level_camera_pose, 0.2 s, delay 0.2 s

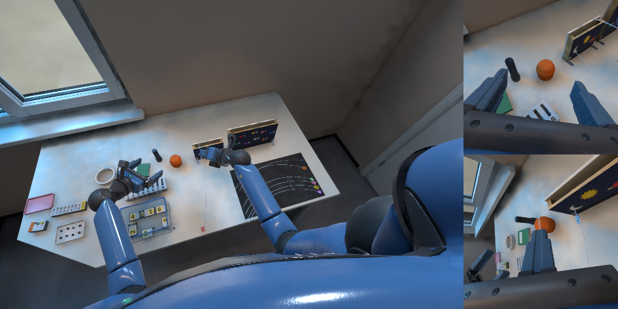R -124 725 477, -69 54 49, 68 71 17, 0. L -338 725 404, 30 51 80, 88 17 -44, 94. Base. Head -16 57. Camera 893, 0 84 54, 100 0 0
R469681369431554549568571517000 L416681351530551580588517456094 B500500500 E500500

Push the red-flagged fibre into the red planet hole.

R483689372439558553576563518000 E501500
